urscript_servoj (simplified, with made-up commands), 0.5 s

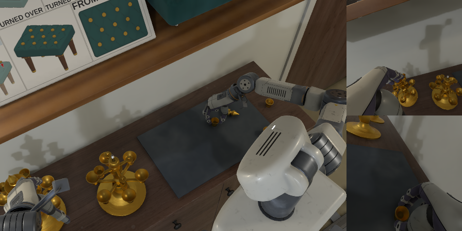R joints 24 64 -42 90 97 -49 -34, 492 -337 37, -15 17 -97, 76 64 0, 25, tips 15 25 125, 24 65 126, 7 65 125, -10 40 66, -21 39 59. L joints 85 84 -34 113 105 -96 41, 400 361 521, 0 -34 -94, -100 0 0, 96, tips 15 12 123, 21 -106 124, 4 -106 125, -13 -107 122, -28 -104 102. Torso joints 749. Base. Camera -28 391 1351, 41 -39 -83, -68 -73 1
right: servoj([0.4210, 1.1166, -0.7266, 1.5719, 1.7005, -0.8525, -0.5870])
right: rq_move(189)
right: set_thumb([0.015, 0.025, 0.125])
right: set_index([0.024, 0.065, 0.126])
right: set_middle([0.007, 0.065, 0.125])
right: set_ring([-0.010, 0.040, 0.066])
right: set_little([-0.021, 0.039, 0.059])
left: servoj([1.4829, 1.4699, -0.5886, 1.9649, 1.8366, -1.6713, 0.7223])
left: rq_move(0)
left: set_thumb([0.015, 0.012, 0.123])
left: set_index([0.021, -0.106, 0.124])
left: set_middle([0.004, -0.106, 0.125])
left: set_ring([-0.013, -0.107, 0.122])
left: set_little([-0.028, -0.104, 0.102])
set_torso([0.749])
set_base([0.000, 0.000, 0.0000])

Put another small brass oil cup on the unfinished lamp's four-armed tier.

right: servoj([0.4356, 1.1426, -0.7181, 1.6148, 1.6966, -0.8691, -0.5439])
right: rq_move(232)
right: set_thumb([0.016, 0.036, 0.123])
right: set_index([0.023, 0.059, 0.125])
right: set_middle([0.006, 0.061, 0.125])
right: set_ring([-0.010, 0.040, 0.060])
right: set_little([-0.020, 0.040, 0.054])
left: servoj([1.4825, 1.4716, -0.5885, 1.9653, 1.8377, -1.6703, 0.7215])
set_base([0.000, 0.000, 0.0001])
